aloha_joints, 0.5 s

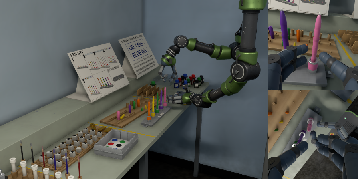R joints -28 8 98 7 -67 169, 521 23 1046, 0 1 -100, -79 -61 -1, 17, tips 0 -18 146, 12 16 147, -12 16 147. L joints -32 -8 63 -17 30 110, 505 22 931, 99 -1 -16, -1 -100 1, 20, tips 0 19 146, 12 -18 147, -12 -18 146. Torso joints 831. Base. Camera -95 1711 1545, 42 -85 -30, -90 -44 0
[-0.560, -0.148, 1.100, -0.305, 0.521, 1.927, 0.16, 0.000, 0.019, 0.146, 0.012, -0.018, 0.147, -0.012, -0.018, 0.146, -0.480, 0.145, 1.718, 0.127, -1.167, 2.956, 0.13, 0.000, -0.018, 0.146, 0.012, 0.016, 0.147, -0.012, 0.016, 0.147, 0.831, 0.000, 0.000, 0.000]

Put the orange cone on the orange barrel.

[-0.308, -0.321, 1.336, -0.441, 0.737, 1.854, 0.16, 0.000, 0.020, 0.146, 0.012, -0.017, 0.147, -0.012, -0.018, 0.146, -0.478, 0.147, 1.715, 0.129, -1.166, 2.954, 0.13, 0.000, -0.017, 0.146, 0.012, 0.016, 0.147, -0.012, 0.016, 0.147, 0.831, 0.000, 0.000, 0.000]
